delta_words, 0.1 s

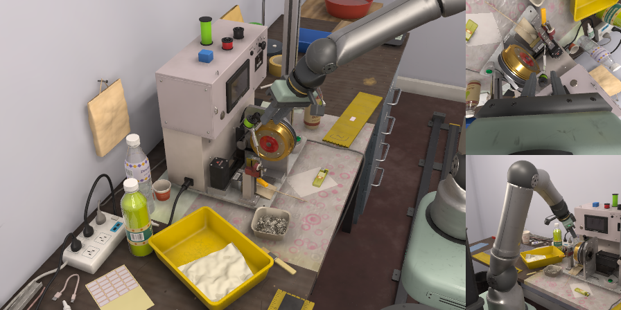R 84 669 1037, -47 85 23, -81 -30 -51, 29. Camera 923, -1 60 80, 100 2 0

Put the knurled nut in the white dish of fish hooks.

R left 9 up 4 away 22 tipaway 2 ccw 5 tipright 1 open 8
